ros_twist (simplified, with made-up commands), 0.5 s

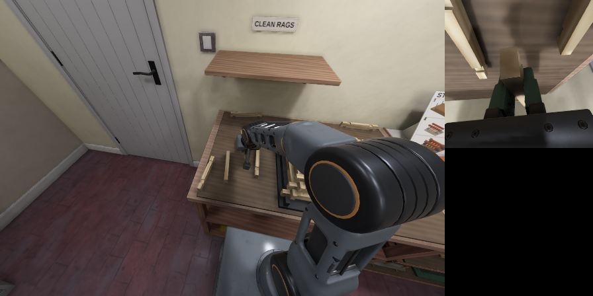R 486 168 895, 43 10 -90, -23 97 0, 16. Base. Camera 17 182 1398, 66 13 -74, 20 -98 0

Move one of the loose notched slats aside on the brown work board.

twist: {linear: {x: -0.098, y: -0.001, z: -0.033}, angular: {x: -0.01, y: -0.01, z: -0.32}}
gripper: {position: 0.001}
cmd_vel: {linear: {x: 0.000, y: 0.000}, angular: {z: 0.000}}
